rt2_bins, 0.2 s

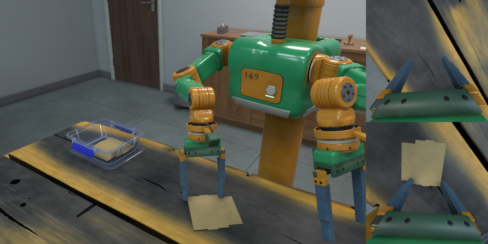R 454 47 14, 17 19 -97, 75 -66 0, 75. L 438 343 94, 13 32 -94, 94 -33 2, 80. Camera 926 401 474, -68 -60 -42, -66 75 0

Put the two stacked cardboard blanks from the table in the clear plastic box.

0 128 125 133 128 128 128 34 128 128 128 128 128 128 0
